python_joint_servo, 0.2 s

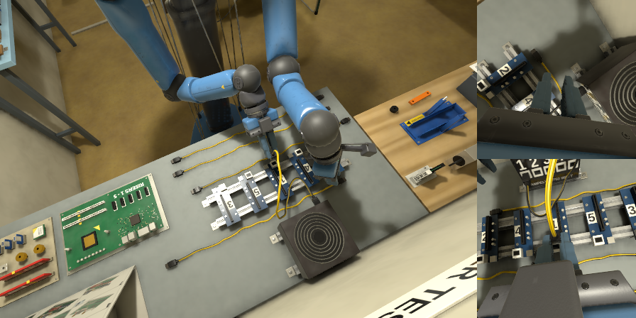R joints -41 4 121 -28 -88 32, 501 10 118, 71 0 -70, 0 -100 0, 15. L joints -17 36 87 -22 -109 -128, 651 121 141, 29 27 -92, 70 -71 1, 20. Torso joints 665. Base. Camera 762 -170 777, -39 11 -91, 41 91 -7
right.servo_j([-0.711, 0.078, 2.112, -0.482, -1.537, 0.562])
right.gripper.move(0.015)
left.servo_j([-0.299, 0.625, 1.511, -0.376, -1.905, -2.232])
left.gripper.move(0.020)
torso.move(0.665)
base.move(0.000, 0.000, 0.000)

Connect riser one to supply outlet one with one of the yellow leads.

right.servo_j([-0.729, 0.063, 2.068, -0.492, -1.487, 0.602])
right.gripper.move(0.000)
left.servo_j([-0.294, 0.669, 1.362, -0.448, -1.912, -1.982])
